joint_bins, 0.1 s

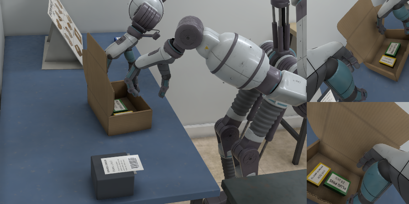R joints 67 26 -75 106 25 -82 68, 658 62 134, 0 0 -100, 99 12 0, 89, tips 22 2 153, 30 112 155, 6 112 155. L joints 28 45 -8 116 54 -80 -2, 616 327 207, -1 0 -100, -88 47 1, 62, tips 21 -17 153, 30 -99 155, 6 -99 154. Torso joints 542. Base. Camera 1015 1541 877, -28 -83 -49, -95 29 6

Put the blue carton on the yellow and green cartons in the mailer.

126 137 129 135 130 130 128 204 128 128 128 128 128 127 128 129 127 128 128 128 128 128 128 128 134 128 128 128 128 128 128 128 128 128 128 128 128 128
